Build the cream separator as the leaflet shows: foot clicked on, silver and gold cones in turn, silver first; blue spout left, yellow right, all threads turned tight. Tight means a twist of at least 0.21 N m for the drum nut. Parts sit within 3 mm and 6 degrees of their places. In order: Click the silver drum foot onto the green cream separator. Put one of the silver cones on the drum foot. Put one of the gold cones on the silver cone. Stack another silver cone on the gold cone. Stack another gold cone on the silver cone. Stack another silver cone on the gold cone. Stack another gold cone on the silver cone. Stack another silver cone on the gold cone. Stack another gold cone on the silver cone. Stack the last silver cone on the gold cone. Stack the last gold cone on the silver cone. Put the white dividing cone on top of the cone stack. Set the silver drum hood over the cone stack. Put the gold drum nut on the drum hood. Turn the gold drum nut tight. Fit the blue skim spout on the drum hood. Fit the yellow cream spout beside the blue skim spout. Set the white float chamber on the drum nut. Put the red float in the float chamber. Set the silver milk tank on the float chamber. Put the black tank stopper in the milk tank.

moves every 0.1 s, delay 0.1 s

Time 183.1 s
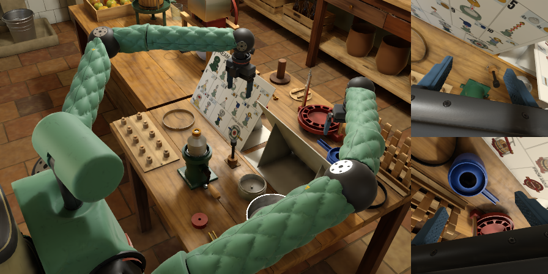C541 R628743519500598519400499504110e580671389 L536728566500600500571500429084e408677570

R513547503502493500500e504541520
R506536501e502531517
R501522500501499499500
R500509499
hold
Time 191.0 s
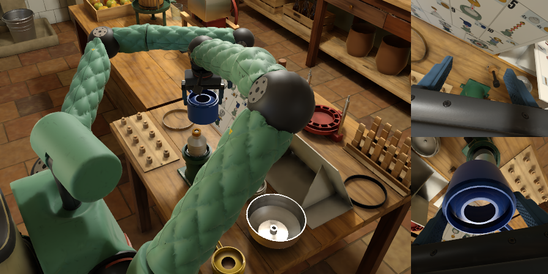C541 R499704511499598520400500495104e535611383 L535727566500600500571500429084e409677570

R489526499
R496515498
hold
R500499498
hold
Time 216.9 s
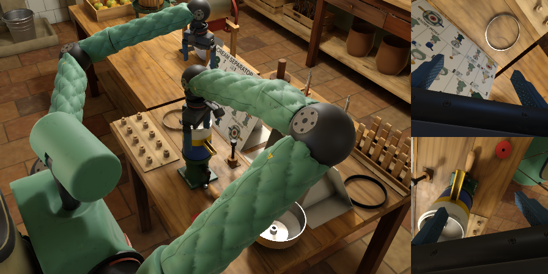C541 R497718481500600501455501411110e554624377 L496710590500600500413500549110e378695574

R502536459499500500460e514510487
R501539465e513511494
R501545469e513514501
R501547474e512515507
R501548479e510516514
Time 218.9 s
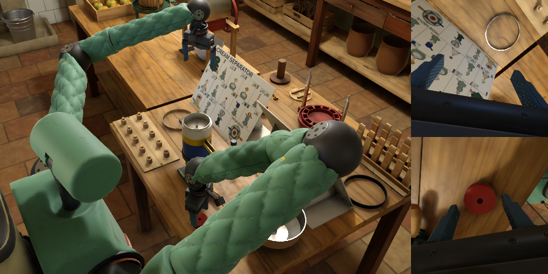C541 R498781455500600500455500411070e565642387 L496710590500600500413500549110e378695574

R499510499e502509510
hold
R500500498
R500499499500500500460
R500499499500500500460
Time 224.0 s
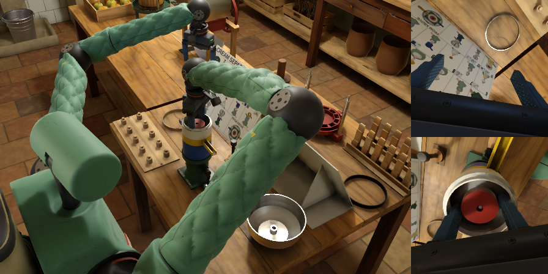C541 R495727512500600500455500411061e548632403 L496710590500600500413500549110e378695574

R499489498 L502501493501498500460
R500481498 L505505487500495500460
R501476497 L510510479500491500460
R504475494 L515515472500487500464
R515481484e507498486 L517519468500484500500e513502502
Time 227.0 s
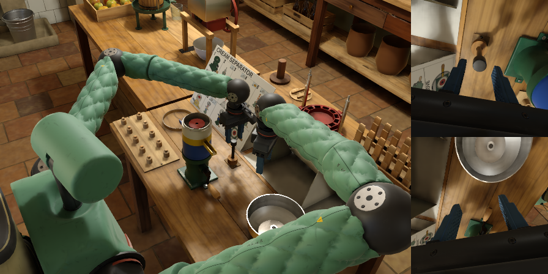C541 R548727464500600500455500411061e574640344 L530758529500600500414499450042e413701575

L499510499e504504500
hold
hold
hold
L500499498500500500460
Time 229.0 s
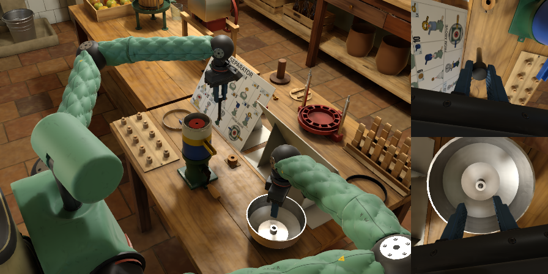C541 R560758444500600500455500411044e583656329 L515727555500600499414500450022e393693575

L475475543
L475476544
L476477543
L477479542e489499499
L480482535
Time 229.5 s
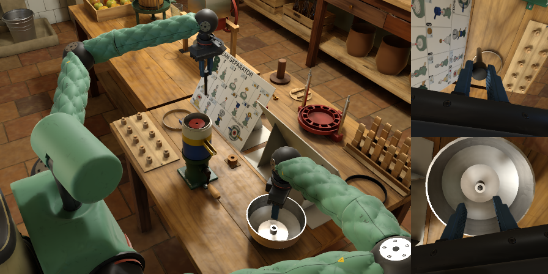C541 R560759444500600500455500411044e583656328 L502714580500600499414500450022e381694574

L485487525
L491492514
hold
hold
hold
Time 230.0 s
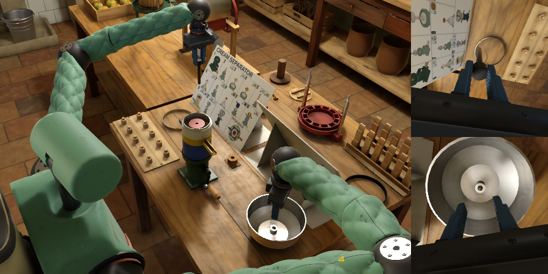C541 R560759444500600500455500411044e583656328 L496710590500600500414500450022e377694574

hold
R498504498
R498511498
R499521499
R500529499
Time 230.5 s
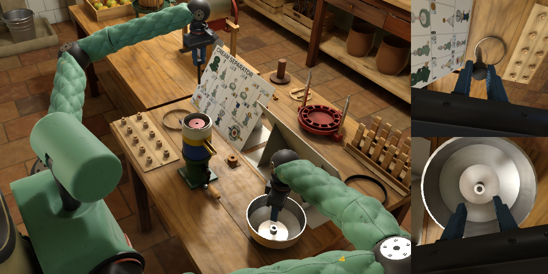C541 R560763443500600500455500411044e584657329 L496710590500600500414500450022e377694574

R500533499e509517515
R499535499e512526513
R499530499e515535507
R500524498e512530506
R500514499e506514508
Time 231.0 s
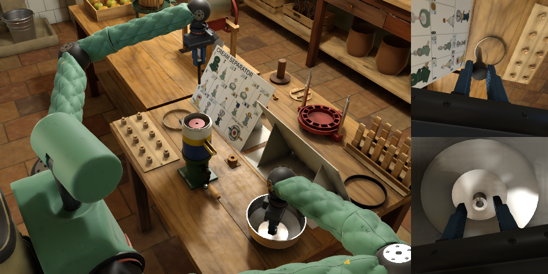C541 R560780443500600500455499411044e589669333 L496710590500600500414500450022e377694574

R499507500
R499502499
hold
R500499498501500500460
R500499499501500500460
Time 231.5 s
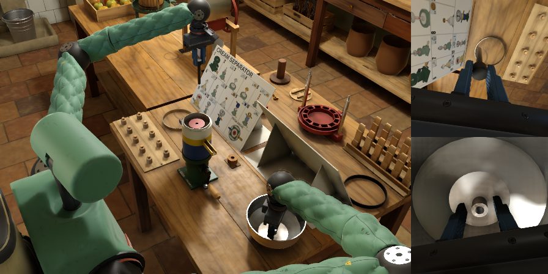C541 R560784443500600500455500411044e590672334 L496710590500600500414500450022e377694574

R500499499500500500462
hold
R500497499
R500490499
R500480499
R498466500
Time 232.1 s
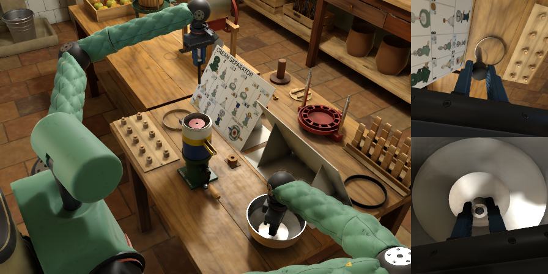C541 R560782443500600500455500411023e590672333 L496710590500600500414500450022e377694574

R497454500e492482496
R495446503e490477497
R492445506e490478501
R489447510e491479507
R487450514e491480512
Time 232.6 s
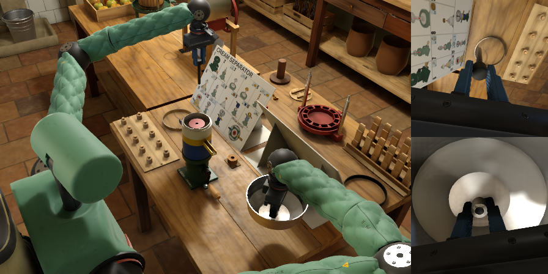C541 R558759445500600500455500411023e585661329 L496710590500600500414500450022e377694574

R483452518e491479518
R479454520e490480523
R476457524e490480528
R473461527e489481533
R471465529e489482537
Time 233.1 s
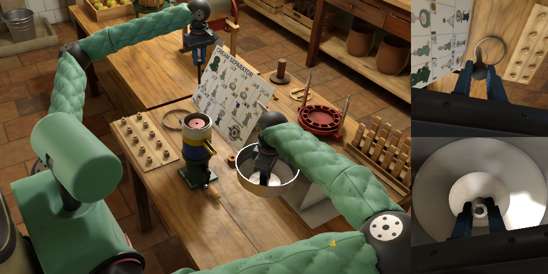C541 R548733456500600500455500411023e579648337 L496710590500600500414500450022e377694574

R469469531e488484539
R468472533e486485543
R467476533e486488544
R466478534e485489545
R464481536e483491547
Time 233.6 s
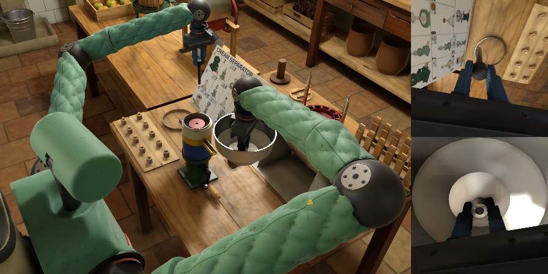C541 R531718474500600500454500411023e570637356 L496710590500600500414500450022e377694574

R464484537e482493549
R464487537e481495549
R463489537e480497550
R463492536e479500549
R464496536e478502549
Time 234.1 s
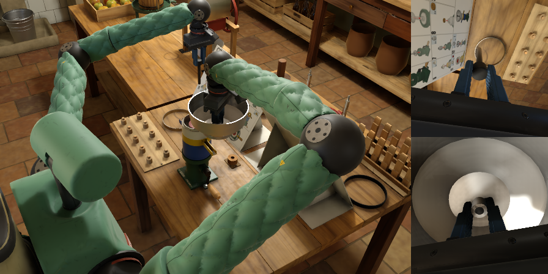C541 R511710495500600500454500411023e559631380 L496710590500600500414500450022e377694574

R467499534e479505546
R475501524e485506536
R485503514e491507525
R494502505
hold
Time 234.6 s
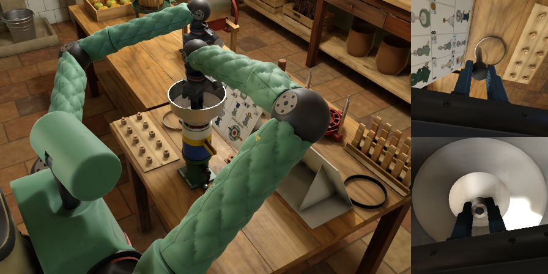C541 R496711511500600500455500411023e549630398 L496710590500600500414500450022e378693574

hold
hold
R499503499
R499509499
R499511499
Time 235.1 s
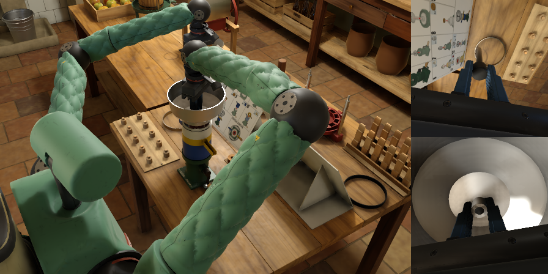C541 R495712512500600500455500411023e549631399 L496710590500600500414500450022e377694574

R500509499
R500507499
R500505498
R499502498
hold
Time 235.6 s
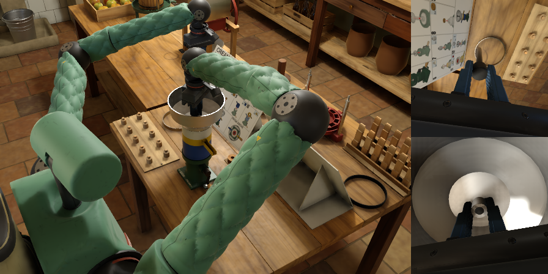C541 R495718512500600500455500411023e550633401 L496710590500600500414500450022e377693574

hold
R500500498500500500517
hold
hold
hold
R500497499 L500496498
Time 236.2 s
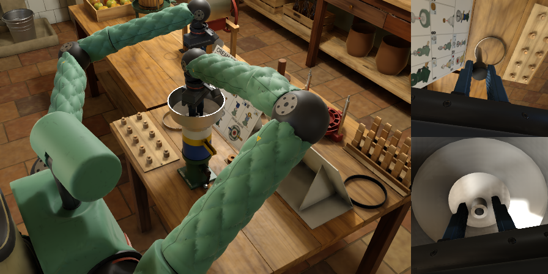C541 R495719512500600500455500411040e550633401 L496710590500600500414500450022e378694574

R499489499 L499489497
R499479498 L499480494
R501465495e495492496 L499467485e509488499
R504454492e494488491 L499456476e511483498
R509451483 L499452467e511482497
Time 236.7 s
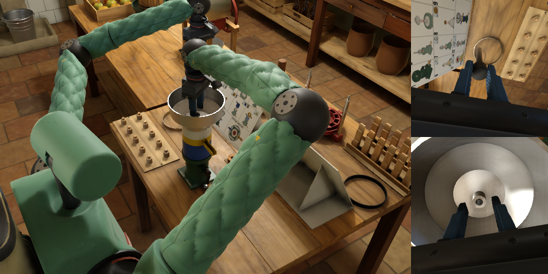C541 R496708511500600500455500411040e549630398 L496700586500600500414500450022e379691573

R516459474 L500456462e512483497
R524472464 L500460458e507474494
R529485457 L500463454500500500500e501463489
R530496453 L499467452e498461487
R530502453 L498471451e499464486
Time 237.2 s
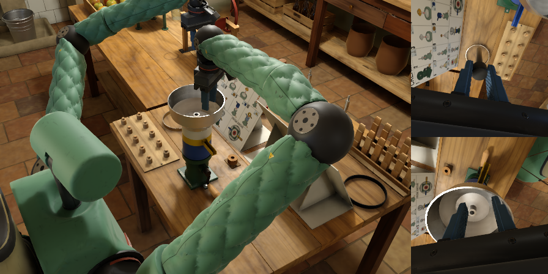C541 R507693493500600501455500411040e554625379 L496678564500600501414500450022e381675570

R529507454 L498476449e501470488
R529511455 L498482447e505478491
R530513455 L499488445e509483494
R530516455 L499495443e510488495
R527520457 L499505443e510491497
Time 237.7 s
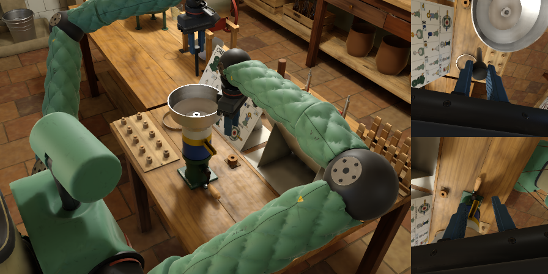C541 R524698469500600501455500411040e565630352 L495669536500600501414500449022e381660563

R523523462 L499516447e510496499
R516522475 L499528456e509501502
R507517489 L499535468e507507504
R501509497 L498532482e506509505
L499523492e505509505
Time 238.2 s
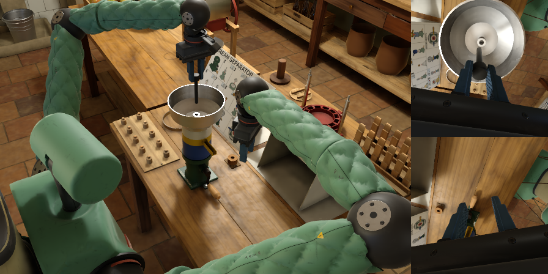C541 R533710455500600500455500411040e572637337 L495682513500600501414500450022e384657562

L500511496
hold
hold
hold
hold
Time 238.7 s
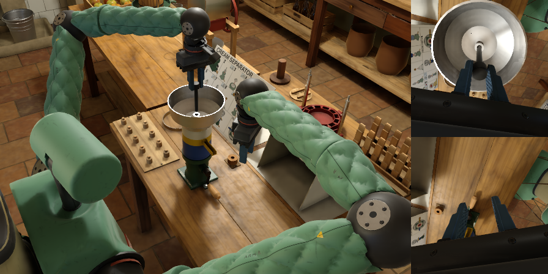C541 R533710455500600500455500411040e572638336 L495687511500600500414500450022e384659563

L499501499
L499503498
L499504498
L500504498
L500504498
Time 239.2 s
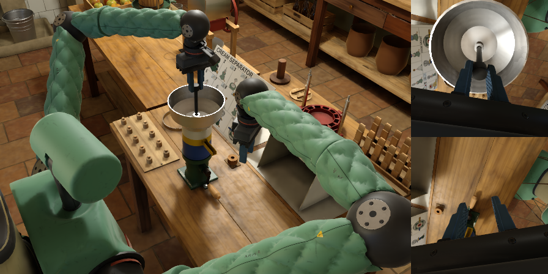C541 R533710455500600500455500411040e572638336 L495689511500600500414500450022e384660564

L500504498
L499504498
L499504499
L499504499
L500504498
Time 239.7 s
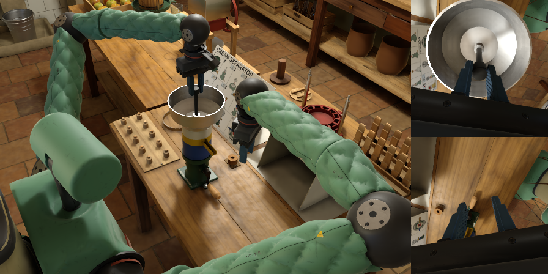C541 R533710455500600500455500411040e572638336 L495692512500600500414500450022e384662564

L500504498
L500504498
L500504498
L500504498
L500503499e502500500
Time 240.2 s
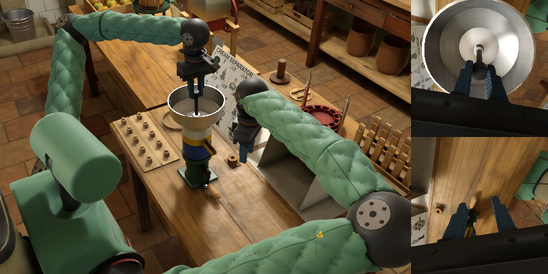C541 R533710455500600500455500411040e572638336 L495695511500600500414500450022e384663565

L499501499
hold
hold
L500499498500500500514
hold
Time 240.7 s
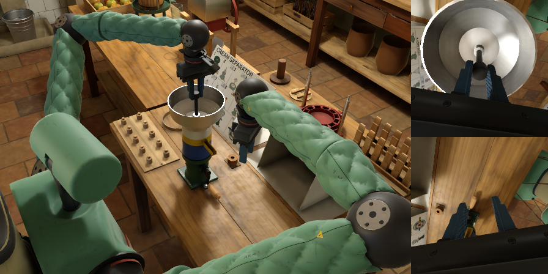C541 R533710455500600500455500411040e572638336 L495696511500600500414500450022e383663565

hold
hold
hold
L499494499
L499488499
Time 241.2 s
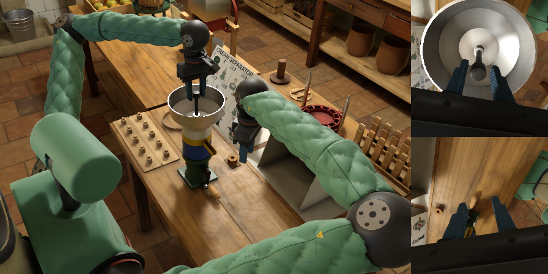C541 R533710455500600500455500411040e572638336 L495696511500600500414500450036e383663565

L499483501
L499480506
L496482518
L492487534e489510503
L490493544e485514504
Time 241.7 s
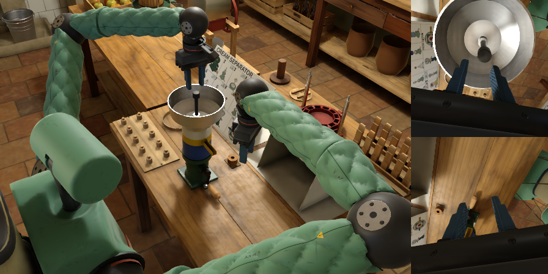C541 R533710455500600500455500411040e572638336 L494687518500600500414500450036e382662564

L490496547e485515504
L490499547e487516504
L490500547e489516504
L490501547e490516504
L490502549501500500540e491516504
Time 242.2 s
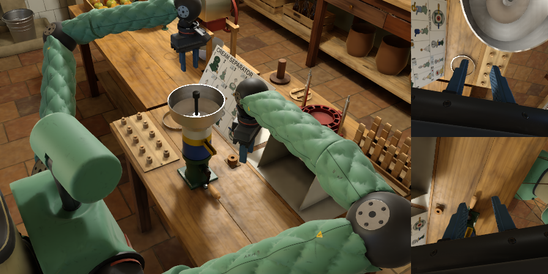C541 R533710455500600500455500411040e572638336 L489687544500600499414500450036e372671566

L490503549501500500540e492514503
L490504549501500500540e494512503
L490504546501500500537e496511503
L490504544e497509502
L492503535
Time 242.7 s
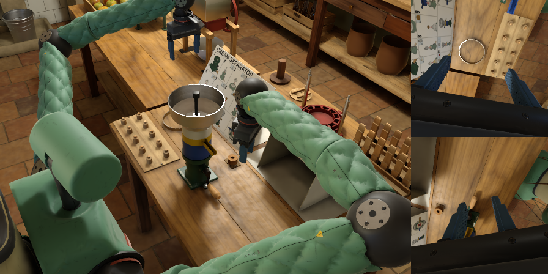C541 R533710455500600500455500411040e572638336 L483690572500600500414500450090e365678568

L495501522
L498499511
hold
L500498499
hold
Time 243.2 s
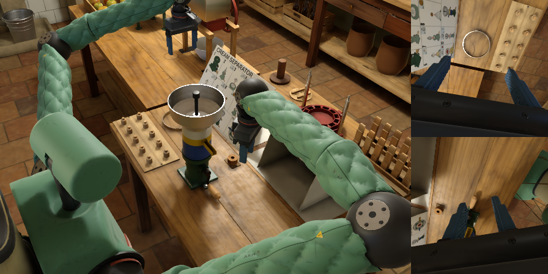C541 R533710455500600500455500411040e572638336 L481691581500600500414500450090e364681568

hold
hold
hold
hold
hold
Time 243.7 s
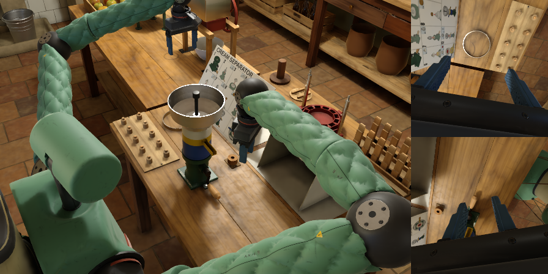C541 R533710455500600500455500411040e572638336 L481691581500600500414500450090e364681568

hold
hold
hold
hold
hold
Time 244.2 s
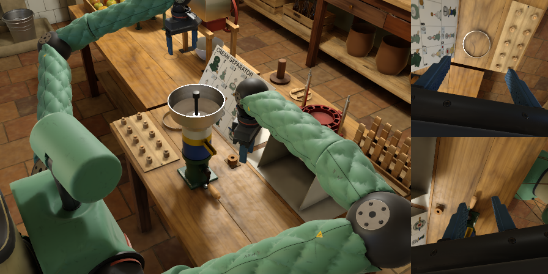C541 R533710455500600500455500411040e572638336 L481691581500600500414500450090e364681568

done
